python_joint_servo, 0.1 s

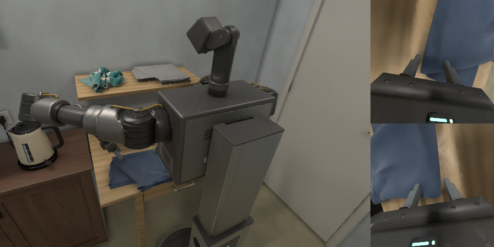R joints 80 4 -107 94 -48 -7 -91, 434 83 868, -5 41 -91, 100 -2 -7, 58. L joints 90 50 -122 105 -42 9 -128, 451 276 867, -8 -40 -91, -100 4 7, 58. Torso joints 789. Base. Camera -426 388 1623, 73 -42 -54, -46 -88 7
right.servo_j([1.402, 0.066, -1.876, 1.647, -0.846, -0.124, -1.597])
right.gripper.move(0.058)
left.servo_j([1.563, 0.873, -2.132, 1.841, -0.740, 0.163, -2.236])
left.gripper.move(0.058)
torso.move(0.789)
base.move(0.000, 0.000, 0.000)

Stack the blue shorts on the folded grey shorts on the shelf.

right.servo_j([1.398, 0.064, -1.878, 1.639, -0.841, -0.125, -1.603])
left.servo_j([1.558, 0.872, -2.133, 1.834, -0.736, 0.164, -2.241])
